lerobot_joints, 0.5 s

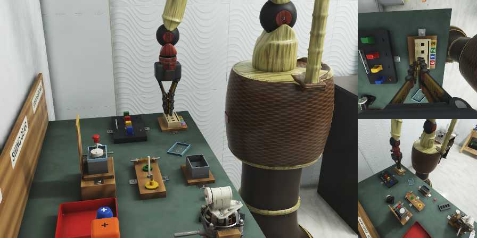R joints 3 10 42 113 1 15 -98, 425 -18 75, 1 0 -100, -100 -8 -1, 0. Torso joints 262. Camera 558 1353 605, -12 -92 -38, -99 13 0
{"j1.pos": 2.8, "j2.pos": 9.6, "j3.pos": 41.7, "j4.pos": 113.2, "j5.pos": 1.1, "j6.pos": 14.6, "j7.pos": -98.3, "grip.pos": 0, "t1.pos": 262.0}

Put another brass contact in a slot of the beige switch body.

{"j1.pos": 2.8, "j2.pos": 10.1, "j3.pos": 42.0, "j4.pos": 113.0, "j5.pos": 0.6, "j6.pos": 14.2, "j7.pos": -97.8, "grip.pos": 0, "t1.pos": 262.0}
